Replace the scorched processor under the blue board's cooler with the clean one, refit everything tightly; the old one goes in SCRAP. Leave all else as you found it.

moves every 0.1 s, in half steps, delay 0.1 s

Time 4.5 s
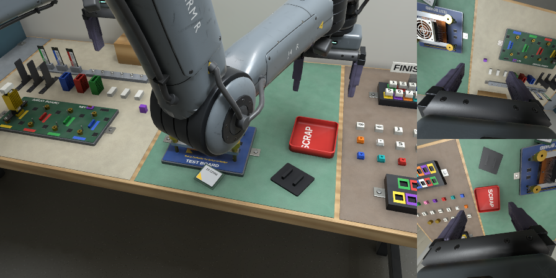C542 R551611405500600500404500528094e495563334 L446600436500600500404500528094e382560374

hold
R500502500 L500502500
Re499488498 Le500490497
Re499478498 Le499478496
Re499470498 Le501472494
Re500472497 Le501472494
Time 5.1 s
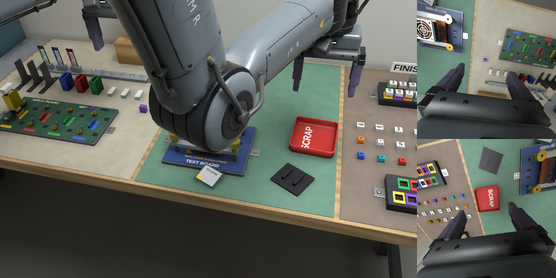C542 R551611405500600500404500528094e495559334 L446600437500600500404500528094e382556373

Re500476497 L500500500e499476496
R500498500 L500498500e500484497
R500498500 Le500492497
hold
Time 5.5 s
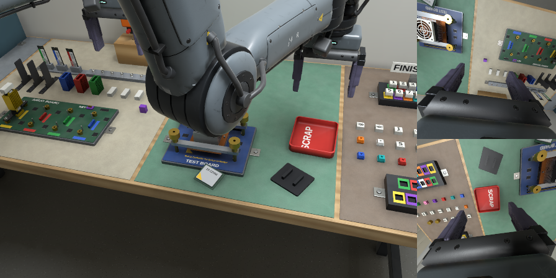C542 R551611405500600500404500527094e495555334 L446600436500600500404500528094e383552372

hold
hold
R499500498
R496500498 B501499500
R494500499 B502498500
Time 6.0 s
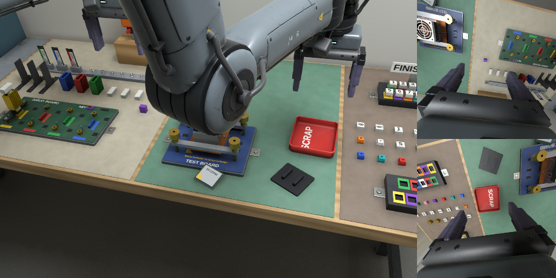C542 R551611405500600500404500528094e495555333 L446600436500600500404500528094e383552372

R494498499 B502497500
R490498497 B503496500
R488500494 B504495500
R488500497 B504494500
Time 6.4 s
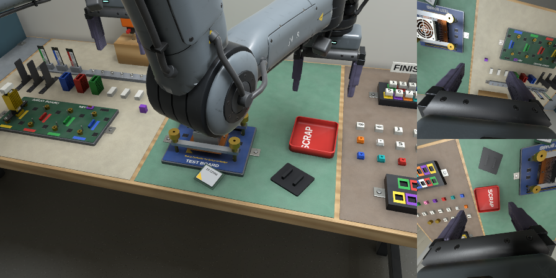C542 R551611405500600500404500528094e495555333 L447600437500600500404500528094e385552373

R486500495 B504494500
R484500492 B505493500
R482500493 B506492500
R481500494 B507491500
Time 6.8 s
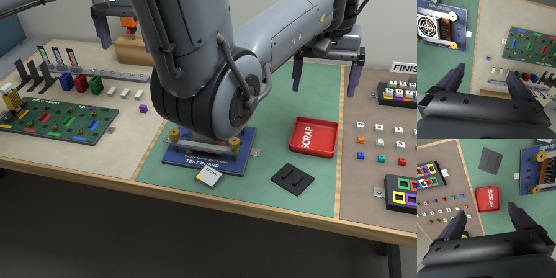C542 R551611405500600500404500528094e497556332 L451600438500600500404500528094e388552374

R478500491 B507491500
R476500491 B507491500
R476500491 B507490500
R476502491 B508489500
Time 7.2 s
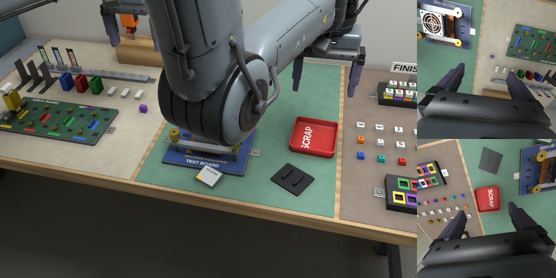C542 R550611405500600500404500528094e499557330 L456600440500600500404500528094e393552376

R476500491 B509488499
R473500490 B509488499
R473500490 B509488500
R470500490 B509488500
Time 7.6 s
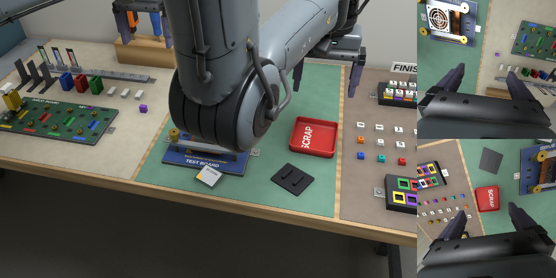C542 R551611405500600500404500528094e502557328 L462600442500600500404500528094e399552379

R470500490 B509487500
R469500488 B510487500
R469500488 B510487500
R467500489 B510487500
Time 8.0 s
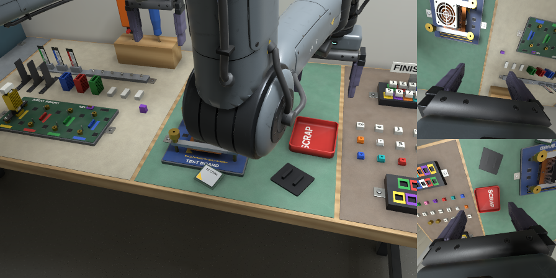C542 R551611405500600500404500528094e506558326 L469600445500600500404500528094e406552381

R470500487 B510486500
R470500487 B510486500
R470500490 B510487500
R467500489 B510487500
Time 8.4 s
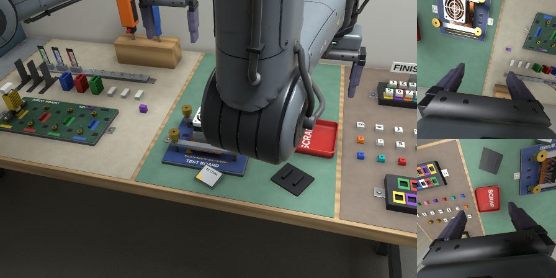C542 R551611405500600500404500528094e510558324 L476600448500600500404500528094e413552384

R469500488 B510487500
R472500489 B510487499
R470500490 B510487499
R472500489 B509487500
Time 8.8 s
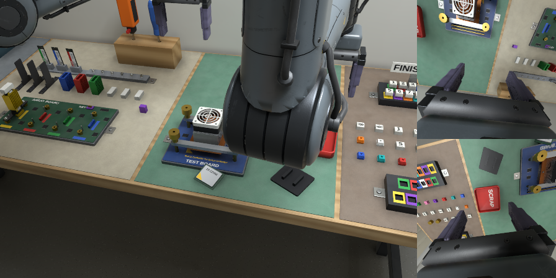C542 R551611405500600500404500528094e516557321 L483600450500600500404500528094e420552386

R472500489 B509488500
R472500489 B509488500
R474500492 B508489500
R476500491 B508489500
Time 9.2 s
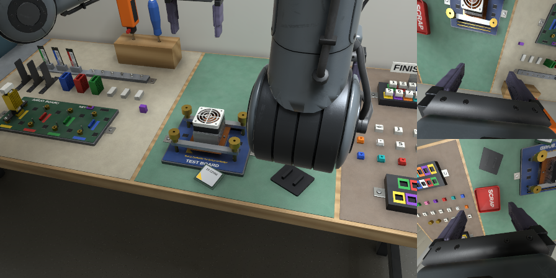C542 R551611405500600500404500528094e521556319 L489600453500600500404500528094e426552389

R474502489 B508490500
R478500494 B507491500
R480500493 B507491500
R481500491 B506491500
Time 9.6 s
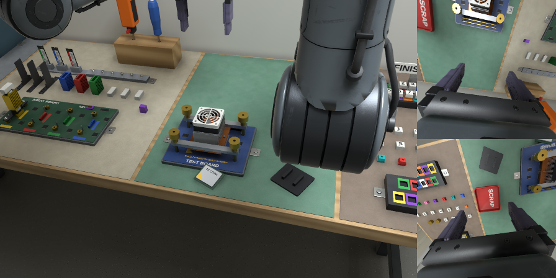C542 R551611405500600500404500528094e526556318 L494600454500600500404500528094e431552391

R484500495 B506492500
R482500493 B505493500
R484500495 B504494500
R488500494 B504495500
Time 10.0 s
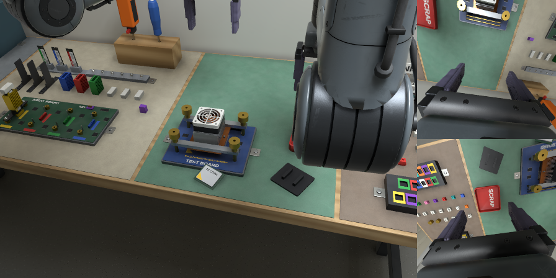C542 R551611405500600500404500528094e530555317 L498600456500600500404500528094e435552392

R489500496 B504496500
R492500499 B503496500
R494500499
R496500498 B501498500
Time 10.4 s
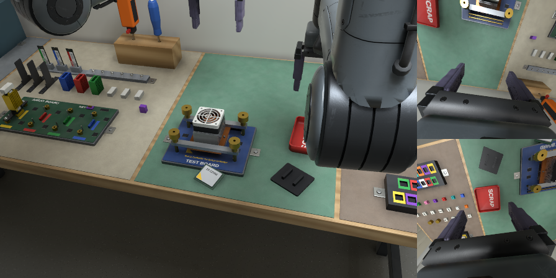C542 R551611405500600500404500528094e532555316 L500600457500600500404500528094e437552393

hold
hold
hold
hold
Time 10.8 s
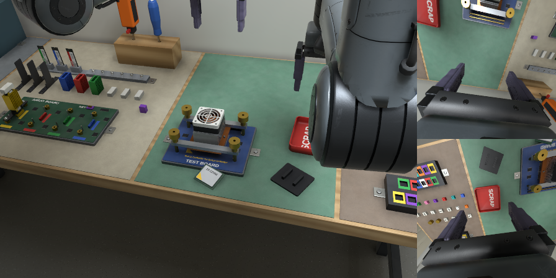C542 R551611405500600500404500528094e532555316 L500600457500600500404500528094e437552393

hold
L496504495500518500460
L493508490500540500460
L488512484500560500460
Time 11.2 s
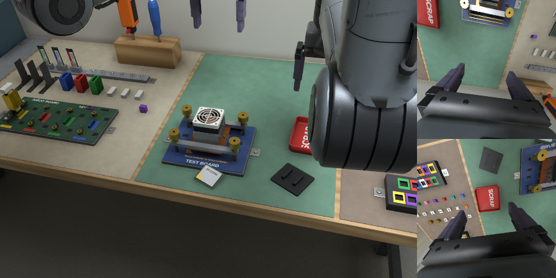C542 R551611405500600500404500528094e532555316 L500600456500600500407500537094e436553391

L487516480500576500500
L485520476500584500500
L484520475500584500460
L483522473500584500500
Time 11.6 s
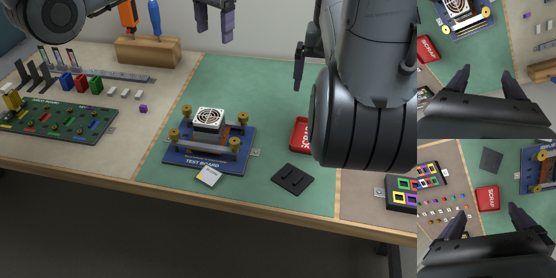C542 R551611405500600500404500528094e532555316 L497604452500600500443500582057e433555386

L481522471500586500500
L481522471500586500500
L481524471500584500500
L481524471500584500500
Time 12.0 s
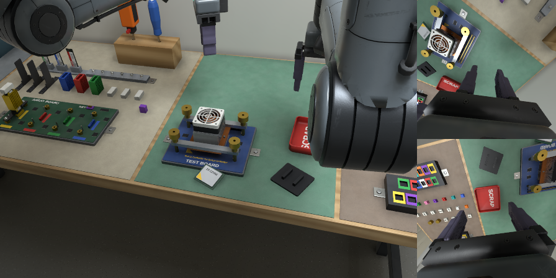C542 R551611405500600500404500528094e532555316 L493609445500600500505499600039e430556381

L480524473498584501500
L481524474498584501500
R497500500500506500460 L483524473500584500500
R478506494500538500460 L481524471500584500500
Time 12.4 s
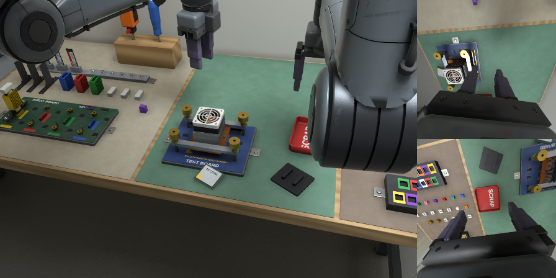C542 R551611405500600500404500528094e532555316 L489614439500600500564500576039e427557378

R457514489500572500460 L481522471500584500500
R436520485500594500460 L480524473500584500500
R421526481500606500464 L483526473500586500500
R416528480500610500500 L483526473498586501500
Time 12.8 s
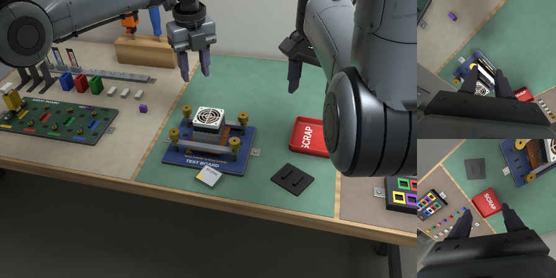C542 R540614402500600500435500576054e539554313 L485619433500600501598500521039e421557378

R416528480500610500500 L483524473498584501500
R416530480500610500500 L483524478499584498500e466496528
R414532482501610502500 L483524480499584498500e463496530
R417532482501610502500 L487522482500584500500e464492539
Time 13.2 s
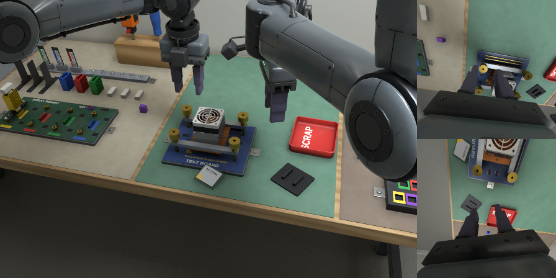C542 R522621398500600500513500599038e541555316 L481625427500600500590500457039e414557384

R422532483500608500500 L491518484500580500500
R440530487500600500500 L493514490500566500500
R460526490500586500500 L495512496498548501500
R482516493500550500500 L500508497497524500500
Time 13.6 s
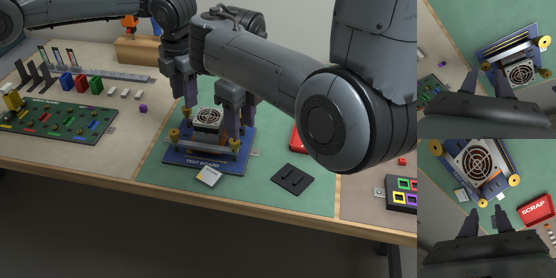C542 R507628394500600500579500561038e523555317 L479629425500600501554501416039e408554394

R497506500500516500500
hold
L500500500
hold
